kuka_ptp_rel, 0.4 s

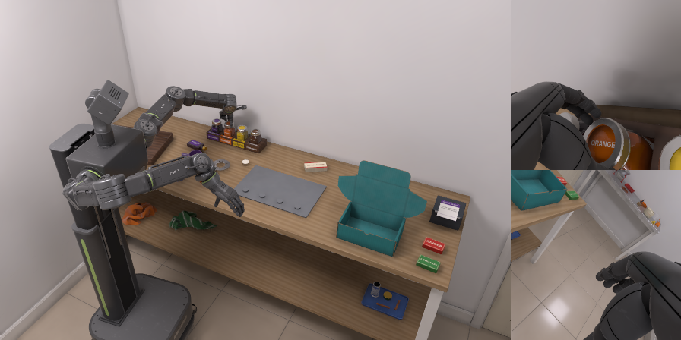R joints 124 26 -112 95 85 -67 71, 576 -65 311, 0 0 -100, 100 0 0, 81, tips 13 -10 103, 18 89 104, 3 90 105, -11 90 102, -24 88 86. L joints 62 99 -85 64 66 -76 102, 208 797 112, 0 0 -100, 63 -78 0, 60, tips 12 -3 105, 20 -75 105, 6 -75 105, -8 -34 55, -18 -33 49. Torso joints 751. Base. Camera 1091 -1155 1348, -29 76 -59, 94 34 -2

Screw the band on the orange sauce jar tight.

R: PTP_REL {A1 -0.08, A2 0.04, A3 0.15, A4 0.03, A5 -0.09, A6 -0.12, A7 0.02}
L: PTP_REL {A1 -42.64, A2 -1.91, A3 37.80, A4 -6.25, A5 6.94, A6 -1.21, A7 3.40}
L: GRIP(59.4)
